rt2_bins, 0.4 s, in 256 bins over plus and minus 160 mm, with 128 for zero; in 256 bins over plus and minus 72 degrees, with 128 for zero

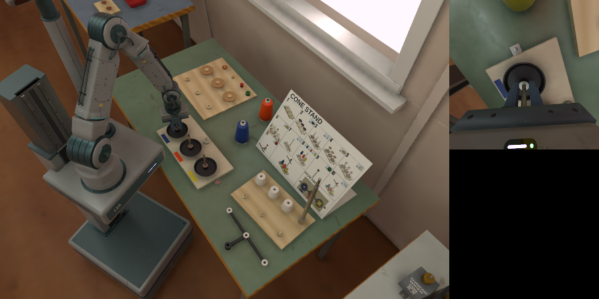R 105 374 54, -1 0 -100, 69 73 0, 20. Base. Camera 787 -326 1236, -30 49 -82, 85 52 0

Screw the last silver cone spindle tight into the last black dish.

0 128 128 129 128 128 114 255 128 128 128
